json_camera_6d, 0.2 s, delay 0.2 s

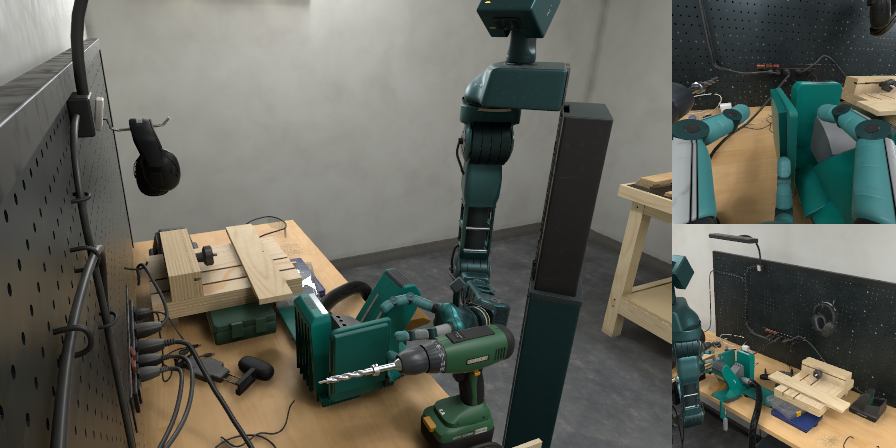R 109 206 930, -98 10 -16, -15 12 98, 87, tips 0 -53 153, 46 26 153, -43 25 152. Camera 1618, 0 -93 -38
{"arm": {"position": [0.109, 0.206, 0.930], "rotation": [-0.114, -0.988, 0.102, -0.146, 0.119, 0.982], "gripper": 0.087, "thumb": [0.000, -0.053, 0.153], "index": [0.046, 0.026, 0.153], "middle": [-0.043, 0.025, 0.152]}}

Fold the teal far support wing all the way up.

{"arm": {"position": [0.114, 0.202, 0.935], "rotation": [-0.109, -0.990, 0.094, -0.142, 0.109, 0.984], "gripper": 0.089, "thumb": [0.000, -0.053, 0.153], "index": [0.046, 0.027, 0.153], "middle": [-0.045, 0.026, 0.153]}}
